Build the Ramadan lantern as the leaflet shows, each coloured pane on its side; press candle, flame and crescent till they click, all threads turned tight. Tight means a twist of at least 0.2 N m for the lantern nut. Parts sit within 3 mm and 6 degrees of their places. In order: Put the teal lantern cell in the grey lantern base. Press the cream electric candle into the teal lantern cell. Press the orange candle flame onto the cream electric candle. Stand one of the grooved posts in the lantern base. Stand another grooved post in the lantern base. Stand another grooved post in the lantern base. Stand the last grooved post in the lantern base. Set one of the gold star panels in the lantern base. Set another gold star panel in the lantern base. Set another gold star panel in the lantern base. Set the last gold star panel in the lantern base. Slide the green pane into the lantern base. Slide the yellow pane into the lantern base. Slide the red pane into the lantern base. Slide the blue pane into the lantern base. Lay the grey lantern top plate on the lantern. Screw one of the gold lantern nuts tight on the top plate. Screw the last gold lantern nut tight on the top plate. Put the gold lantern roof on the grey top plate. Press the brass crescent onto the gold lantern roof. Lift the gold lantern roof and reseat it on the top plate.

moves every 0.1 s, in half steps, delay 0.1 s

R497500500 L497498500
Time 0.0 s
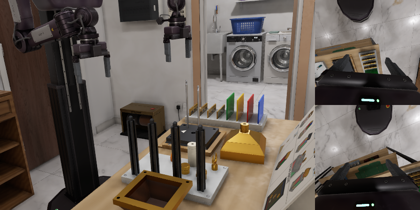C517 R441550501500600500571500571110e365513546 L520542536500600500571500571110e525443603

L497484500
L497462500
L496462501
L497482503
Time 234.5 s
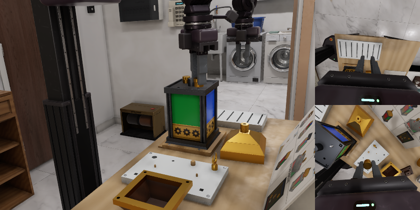C517 R526540426500600500538500408024e468431402 L578546514500600500588500453018e544436568

R503496560500462500500
R504498557500462500500
R503498556500464500500
R504498557502464499500
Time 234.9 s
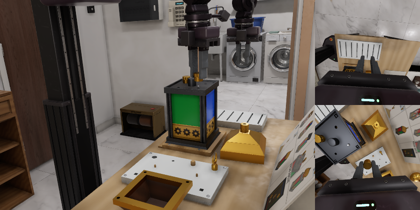C517 R527540438500600500560500420024e472430407 L579546514500600500588500453018e544436568

R504498557502464499500
R503500556499466498500
R501510550499468498500
R499522542500472500500
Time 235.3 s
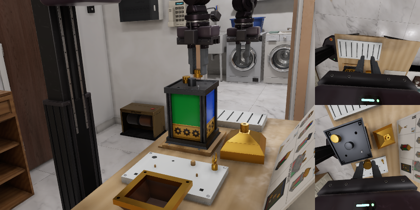C517 R529540450500600500580500439024e478429414 L579546514500600500588500453018e544436568

R499528527500482500500
R500524515502490499500
R498514505
R497504499
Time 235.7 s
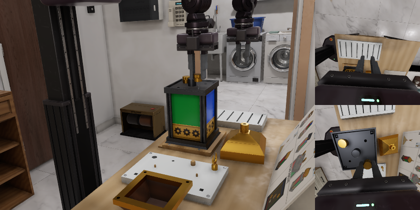C517 R529546457500600500588500453024e482432419 L579546514500600500588500453018e544436568

hold
hold
hold
R496502500
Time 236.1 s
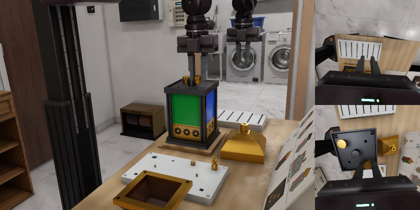C517 R529546457500600500588500453024e482433419 L578546514500600500588500453018e544436568

R497508497
R497516497
R495520498
R496512500
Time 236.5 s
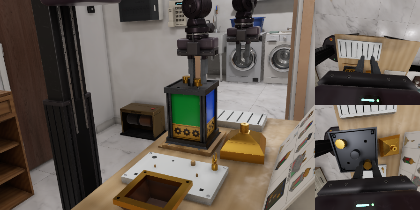C517 R529550457500600501588500453024e482435419 L579546514500600500588500453018e544436568

hold
hold
R497502499500542500500
R497502499500586500500
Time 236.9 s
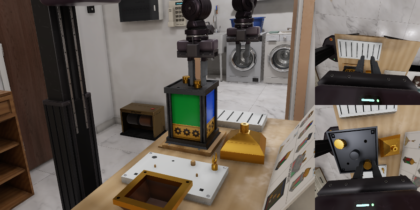C517 R529550457500600500586500449024e482435419 L578546514500600500588500453018e544436568

R497502499500600500500
R496502500500602500500
R496502500500602500500e498530495
R496502500500602500500
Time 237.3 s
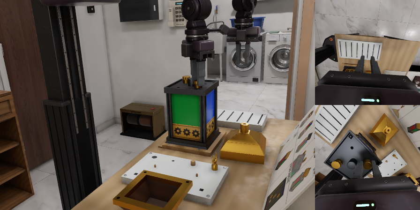C517 R529550457500600500519500402024e480443416 L579546514500600500588500453018e544436567

R496502500500602500500
R496502500500602500500
R496502500500604500500
R496502500500604500500
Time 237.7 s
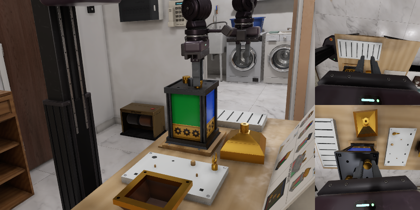C517 R529550457500600500454500411024e479448414 L579546514500600500588500453018e544436568

R496502500500602500500
R496502500500602500500
R496502500500602500500e494524501
R496502500500602500500
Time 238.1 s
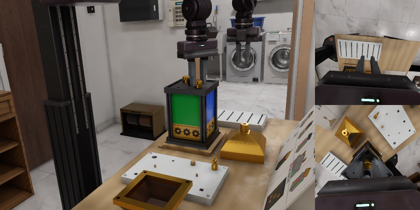C517 R529550457500600500405500469024e476454413 L579546514500600500588500453018e544436568

R496502500500602500500e502506505
R496502500502602499500e503500503
R496502500500602500500e504498505
R496502500500602500500
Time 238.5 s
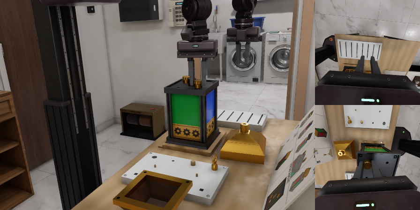C517 R529550457500600500410500544024e476456413 L578546514500600500588500453018e544436568

R496502500500602500500e502502504
R496502500500604500500e502500504
R496502500500602500500e502500504
R496502500500602500500
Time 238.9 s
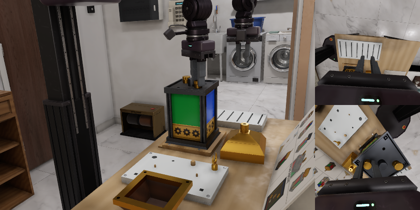C517 R529550457500600500467500594024e476456413 L579546514500600500588500453018e544436568

R496502500500602500500e502504504
R496502500499596498500
R496502500499560498500e501504502
R496502500500522500500
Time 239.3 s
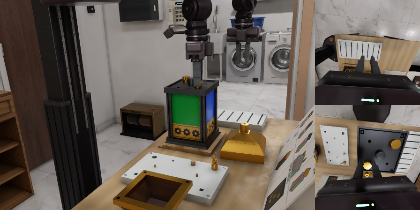C517 R529550457500600500536500593024e476457413 L579546514500600500588500453018e544436567

hold
hold
R496502500500500500510
hold
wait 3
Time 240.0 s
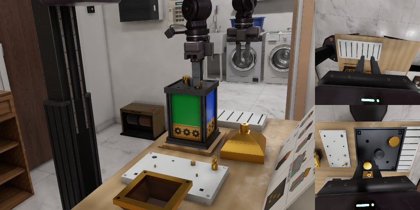C517 R529550457500600500540500592024e476457413 L579546514500600500588500453018e544436568

hold
R497498499500476500500
R497498499500434500500
R497498499500406500500
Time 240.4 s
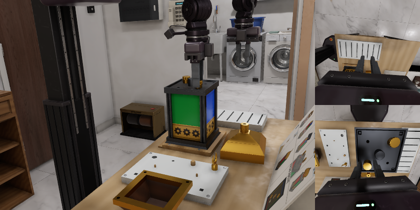C517 R529551457500600500526500597034e476456413 L579546514500600500588500453018e544436568

R497498499500396500500e512472508
R497498499500396500500
R497498499500396500500
R496498500500396500500e510470508
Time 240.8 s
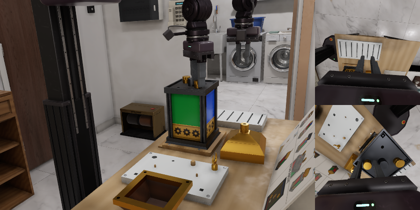C517 R529551457500600500459500591034e478451414 L579546514500600500588500453018e544436568

R496498500500396500500
R497498499500396500500
R497498499500396500500e514470516
R497498499500396500500
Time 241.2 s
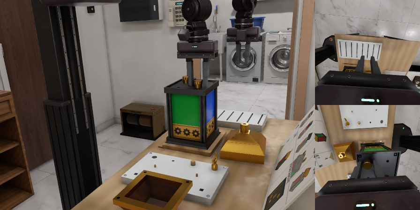C517 R529551457500600500406500534034e480445415 L579546514500600500588500453018e544436568

R497498499500396500500
R497498499500396500500
R496498500500396500500e512468521
R496498500500396500500
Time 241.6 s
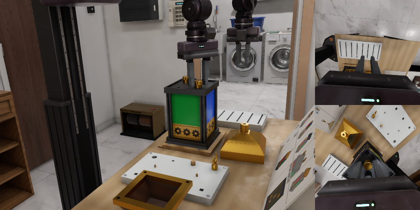C517 R530551457500600500410500457034e482438418 L579546514500600500588500453018e544436568

R497498499500396500500e507478516
R497498497500396500500e503496507
R497498497500396500500e501500502
R497498499500396500500e503504501
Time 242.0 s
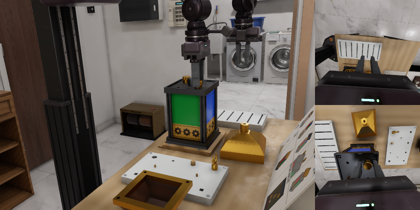C517 R529550457500600500477500403034e483433421 L579546514500600500588500453018e544436568

R496500500500396500500e500506500
R497500499500396500500e503506501
R496498500501396502500e502502504
R497496499500396500500e503502503
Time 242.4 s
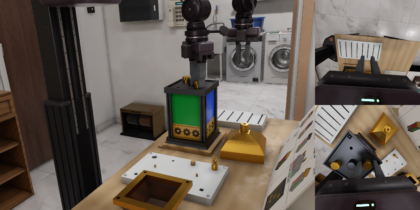C517 R529551457500600500545500411034e483433421 L578546514500600500588500453018e544437568

R496500500500394500500e500506500
R499498498500396500500e503504501
R495500498500396500500e502500505
R497498499500396500500e502496505
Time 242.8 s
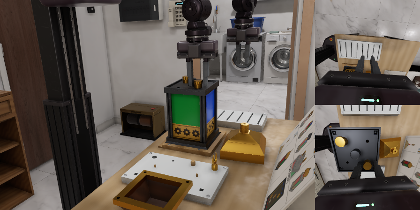C517 R529550457500600500595500470034e483433421 L578546514500600500588500453018e544437568

R496500500500396500500e503496507
R498496501500418500500
R496498500500462500500
hold
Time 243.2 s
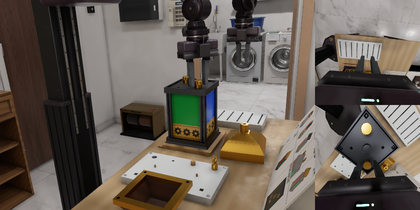C517 R529550457500600500591500541034e484431423 L579546514500600500588500453018e544436568

R497498499500500500500
R497498499500500500466
hold
hold
hold
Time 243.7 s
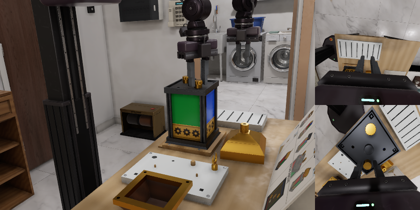C517 R529550457500600500590500544034e484431423 L579546514500600500588500453018e544436568

hold
R497500499
R497500499500524500500
R497500499500566500500
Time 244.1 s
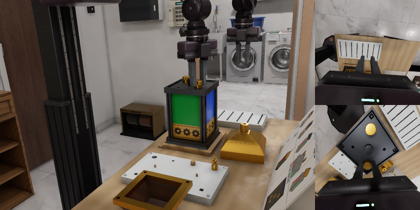C517 R529550457500600500593500538024e484431423 L578546514500600500588500453018e544436568

R497500499500596500500
R497500499500604500500
R497500499500604500500
R497500499500604500500
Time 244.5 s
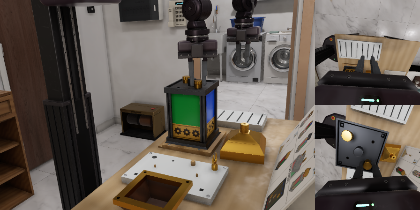C517 R529550457500600500596500474024e482437419 L579546514500600500588500453018e544436568

R497500499499604498500
R497500499499604498500
R497500499500604500500
R497500499500604500500
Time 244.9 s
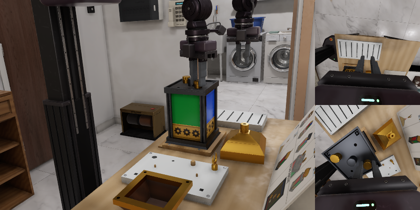C517 R529550457500600500540500408024e479446415 L579546514500600500588500453018e544436568

R497500499499604498500
R497500499499604498500
R497500499500604500500
R497500499500604500500e496522502
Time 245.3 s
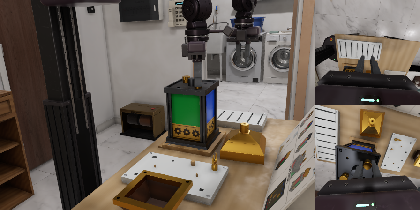C517 R529550457500600500472500404024e478451413 L579546514500600500588500453018e544436568

R497500499499604498500
R497500499500604500500
R497500499500604500500e499508503
R497500499500604500500
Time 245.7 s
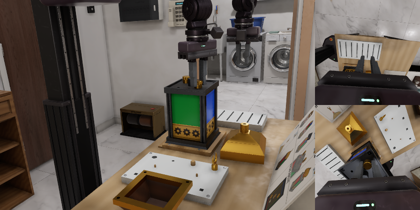C517 R529550457500600500407500462024e476456413 L579546514500600500588500453018e544436568

R497500499500604500500e505502506
R497500499500604500500e503494503
R497500499500606500500e504496505
R497500499500606500500e504500505
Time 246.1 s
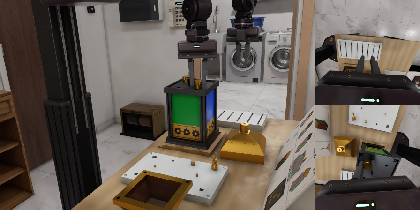C517 R529550457500600500405500531024e476456413 L578546514500600500588500453018e544436567

R497500499500604500500e505502506
R497500499500604500500e502504504
R497500499500604500500e502502504
R497500499500604500500e505502506
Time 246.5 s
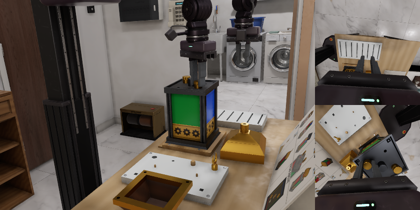C517 R529550457500600500456500590024e476456413 L578546514500600500588500453018e544436567

R497500499500604500500e505502506
R497500499500604500500
R497500499500582500500
R497500499500540500500
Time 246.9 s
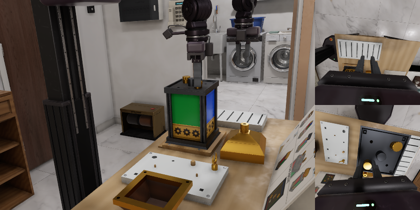C517 R529550457500600500531500595024e475458413 L579546514500600500588500453018e544436567

hold
hold
R497500499500498500510
hold
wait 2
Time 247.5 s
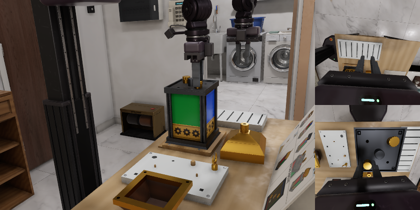C517 R529550457500600500540500592024e475459413 L578546514500600500588500453018e544436567

hold
hold
R496498500500494500500
R496498500500456500500
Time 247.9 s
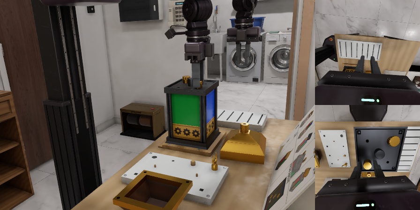C517 R530551457500600500539500592034e475459413 L579546514500600500588500453018e544436568

R497498499500416500500e511472504
R498498501500400500500
R497498499500396500500
R496498500500396500500
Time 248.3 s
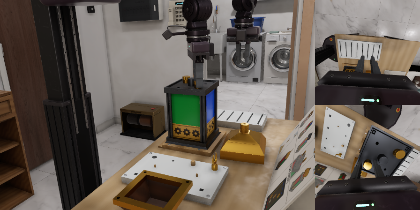C517 R530551457500600500478500598034e477453413 L579546514500600500588500453018e544436568

R497498499500396500500e510474508
R497498499500396500500
R497498499500396500500e512466512
R496498500500396500500
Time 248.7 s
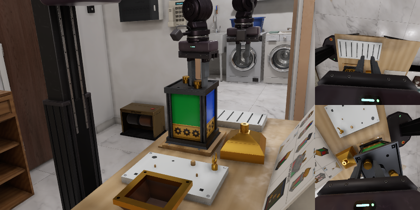C517 R530551457500600500421500561034e479449414 L579546514500600500588500453018e544436567

R497498499502396499500
R496498500502398499500
R496498500500398500500e513470518
R497498499500396500500
